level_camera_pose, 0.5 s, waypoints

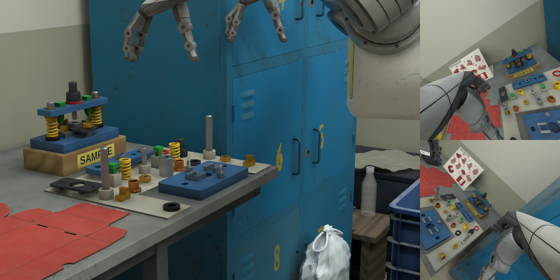R 109 173 1664, 0 100 0, -97 0 23, 104, tips 9 -10 133, 25 112 135, 7 113 135, -11 113 131. L -91 174 1366, 0 100 0, 97 0 -23, 104, tips 9 10 133, 25 -112 135, 6 -112 135, -11 -113 131. Camera 466, 0 25 97, 100 1 0
R527543666500600500403500523104t500500500i500500500m500500500r500500500 L477543592500600500597500477104t500500500i500500500m500500500r500500500

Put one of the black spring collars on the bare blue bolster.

L477544592500600500597500477073i492500500m500565447r501571444
